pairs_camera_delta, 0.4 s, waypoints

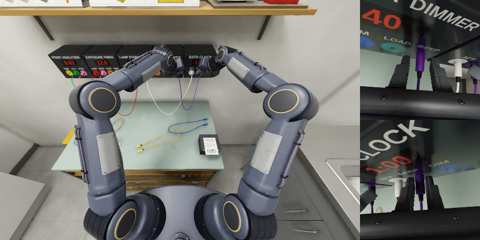R 114 -277 713, -39 -4 92, 87 32 38, 16. L -11 -276 706, 27 -8 96, 93 -24 -28, 30. Base. Head 0 50. Camera 740, 0 -64 -77

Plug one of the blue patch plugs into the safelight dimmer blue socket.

R: position x=+0 y=+2 z=-3 rotation rx=-0.3 ry=+0.0 rz=-0.1 grip=+14 | L: position x=+0 y=+1 z=-2 rotation rx=+0.1 ry=+0.0 rz=+0.0 | base forward=+0 left=+0 turn_left=+0.0
